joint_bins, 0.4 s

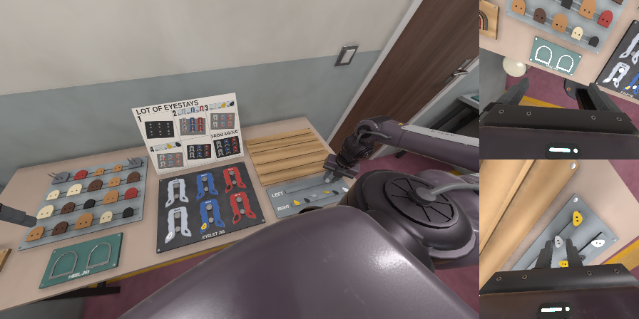R joints 83 115 -109 106 -64 -4 -40, 214 -559 31, 0 0 -100, -87 -50 0, 24. L joints -22 131 22 107 -71 34 129, 445 360 274, 0 0 -100, 0 -100 0, 110. Torso joints 799. Base. Head -31 53. Camera 117 -40 634, 52 -32 -80, -52 -85 0

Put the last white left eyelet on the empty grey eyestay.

126 125 123 125 135 128 126 56 128 128 128 128 128 128 128 255 128 128 128 128 128 128
